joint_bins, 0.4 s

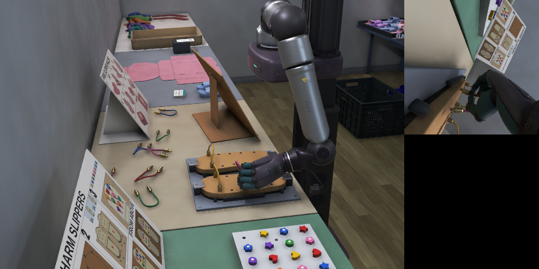R joints -78 84 15 77 -92 86 80, 279 414 63, 65 -68 -34, 71 71 -6, 0, tips 18 38 107, 19 53 108, 7 43 72, -10 40 64, -21 39 59. Torso joints 825. Base. Camera 495 1451 689, -10 -90 -42, -99 13 -4

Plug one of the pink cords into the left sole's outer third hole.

128 130 128 126 128 128 128 0 128 128 128 128 128 128 128 128 126 128 128 126 128 128 126 128 128 128 128
